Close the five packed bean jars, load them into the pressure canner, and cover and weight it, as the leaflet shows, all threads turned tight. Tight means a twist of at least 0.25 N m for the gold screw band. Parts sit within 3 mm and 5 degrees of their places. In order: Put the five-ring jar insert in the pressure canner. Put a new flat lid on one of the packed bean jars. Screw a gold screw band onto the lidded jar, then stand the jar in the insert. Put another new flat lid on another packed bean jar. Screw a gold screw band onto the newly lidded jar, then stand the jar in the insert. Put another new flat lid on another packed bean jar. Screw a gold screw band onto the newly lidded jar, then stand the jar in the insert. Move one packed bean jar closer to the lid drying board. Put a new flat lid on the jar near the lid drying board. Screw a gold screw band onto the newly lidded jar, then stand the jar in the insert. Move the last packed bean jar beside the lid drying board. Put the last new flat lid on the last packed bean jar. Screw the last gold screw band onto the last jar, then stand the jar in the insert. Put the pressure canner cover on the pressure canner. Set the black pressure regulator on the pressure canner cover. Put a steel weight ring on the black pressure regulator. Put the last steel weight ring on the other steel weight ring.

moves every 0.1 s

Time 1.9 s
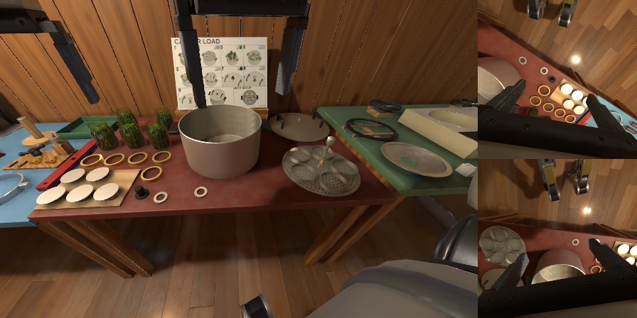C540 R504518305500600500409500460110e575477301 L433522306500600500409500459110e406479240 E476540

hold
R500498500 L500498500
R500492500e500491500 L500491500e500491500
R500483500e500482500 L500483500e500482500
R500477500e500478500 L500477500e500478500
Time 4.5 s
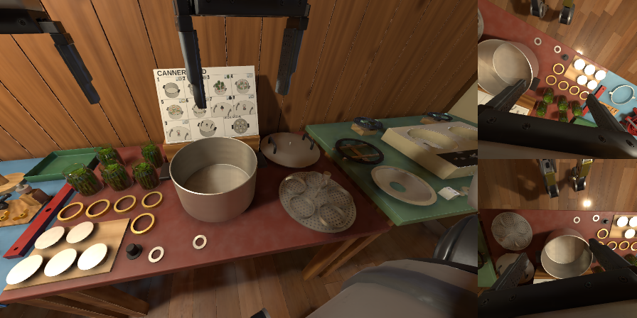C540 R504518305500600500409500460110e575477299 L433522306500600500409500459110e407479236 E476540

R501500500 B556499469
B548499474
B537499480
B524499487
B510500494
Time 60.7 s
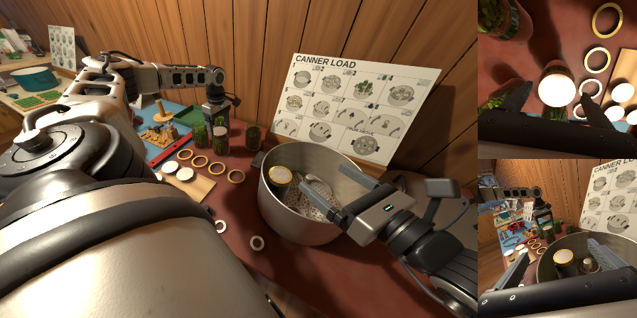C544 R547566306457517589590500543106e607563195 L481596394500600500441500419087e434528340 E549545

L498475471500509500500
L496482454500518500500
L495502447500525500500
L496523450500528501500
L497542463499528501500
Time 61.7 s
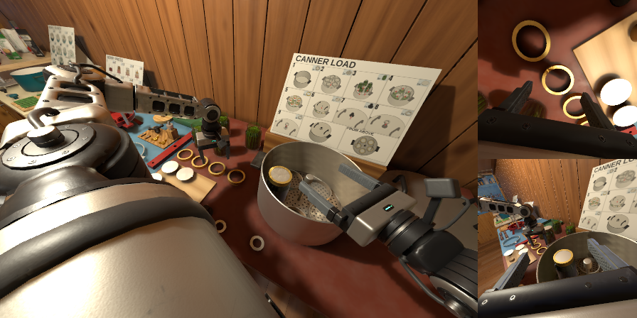C544 R547566306457517589590500543106e607563195 L479614365500600500404500473087e421531332 E549545

hold
hold
L500512499
L500524498
L500526498
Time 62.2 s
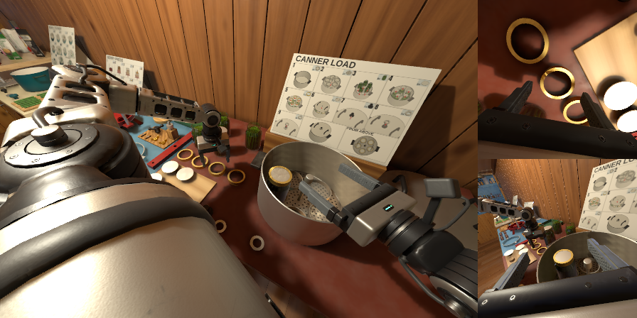C544 R547566306457517589590500543106e607563195 L479619365500600500404500473087e423532333 E549545

L499522499
L500517500500500499500
L500513500
L500507500
L500502500
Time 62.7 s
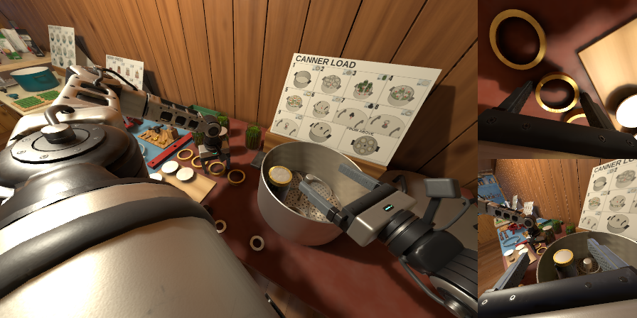C544 R547566306457517589590500543106e607563195 L479628365500600500404500473087e426533335 E549545

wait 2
L499500500500500500460
L499500500500500500460
L500500500500500500460
L500500500500500500490
L500500500500500500490
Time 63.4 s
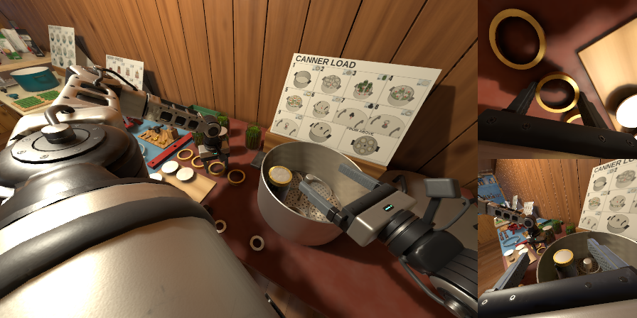C544 R547566306457517589590500543106e607563195 L478628365500600500404501473072e426533335 E549545

L500500500500500500490
L500498500
L500487500500498500500
L500474501500494500500
L501461503499481500500
L501453504499467501500
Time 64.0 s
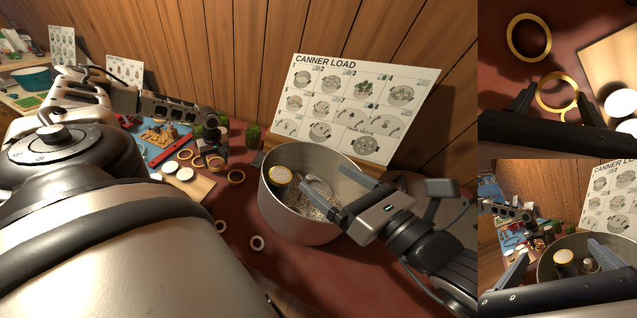C544 R547566306457517589590500543106e607563195 L479618365501600500408501460072e422531332 E549545

L501453506500459501500
L501457508500456500500
L501461512500455500500
L501465518500455500500
L503472526500455500500
